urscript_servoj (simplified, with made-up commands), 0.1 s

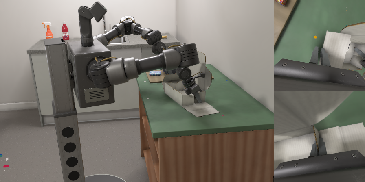R joints 102 19 -111 99 -66 -20 -12, 622 -141 21, 49 0 -87, 1 -100 0, 3. L joints 112 30 -115 105 -51 1 -9, 585 149 74, 31 -29 -91, 3 -95 31, 10. Torso joints 644. Base. Camera -155 -1461 652, 28 89 -35, 95 -31 -4
right: servoj([1.7783, 0.3367, -1.9392, 1.7313, -1.1438, -0.3527, -0.2040])
right: rq_move(248)
left: servoj([1.9490, 0.5252, -2.0101, 1.8394, -0.8839, 0.0179, -0.1611])
left: rq_move(233)
set_torso([0.644])
set_base([0.000, 0.000, 0.0000])

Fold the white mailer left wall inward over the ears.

right: servoj([1.7495, 0.3317, -1.9546, 1.7086, -1.1126, -0.3842, -0.2301])
right: rq_move(244)
left: servoj([1.9712, 0.5195, -1.9712, 1.8735, -0.8716, -0.0627, -0.1055])
left: rq_move(185)
set_torso([0.643])
set_base([0.000, 0.000, -0.0012])
